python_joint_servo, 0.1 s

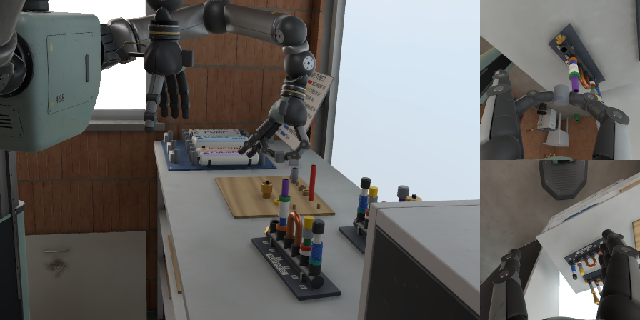R joints 141 25 -103 127 -68 43 105, 361 -66 360, 0 0 -100, 0 100 0, 126, tips 0 -75 145, 23 74 147, 0 74 147, -23 74 147. L joints 112 41 -112 89 -72 34 -54, 560 198 226, -12 -32 -94, 96 -26 -3, 19, tips 0 21 128, 23 -86 142, 0 -16 130, -23 -89 140. Torso joints 801. Base. Camera 711 -1074 573, -18 95 -27, 98 20 4
right.servo_j([2.467, 0.437, -1.795, 2.209, -1.192, 0.743, 1.825])
right.gripper.move(0.126)
right.move_thumb(0.000, -0.075, 0.145)
right.move_index(0.023, 0.074, 0.147)
right.move_middle(0.000, 0.074, 0.147)
right.move_ring(-0.023, 0.074, 0.147)
left.servo_j([1.946, 0.711, -1.958, 1.558, -1.257, 0.586, -0.943])
left.gripper.move(0.019)
left.move_thumb(0.000, 0.021, 0.128)
left.move_index(0.023, -0.086, 0.142)
left.move_middle(0.000, -0.016, 0.130)
left.move_ring(-0.023, -0.089, 0.140)
torso.move(0.801)
base.move(0.000, 0.000, 0.000)

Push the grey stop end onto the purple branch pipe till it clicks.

right.servo_j([2.465, 0.437, -1.795, 2.212, -1.190, 0.740, 1.828])
left.servo_j([1.955, 0.600, -2.002, 1.478, -1.206, 0.647, -0.926])
left.gripper.move(0.005)
left.move_thumb(0.000, 0.014, 0.125)
left.move_index(0.023, -0.089, 0.140)
left.move_middle(0.000, -0.008, 0.125)
torso.move(0.802)
